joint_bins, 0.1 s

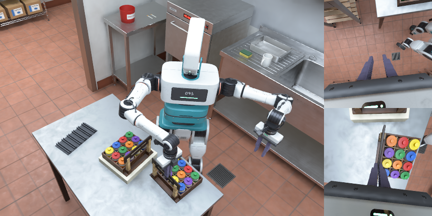R joints 100 19 -97 72 -80 90 9, 542 -96 157, 0 -1 -100, -69 72 -1, 5. L joints 98 66 -73 98 97 -113 -11, 429 379 249, 0 0 -100, -71 -70 0, 34. Torso joints 397. Base. Camera 1356 -130 1406, -72 -1 -69, -5 100 4

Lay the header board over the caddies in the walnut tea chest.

128 128 128 128 128 128 128 44 128 128 128 128 128 128 128 67 128 128 128 128
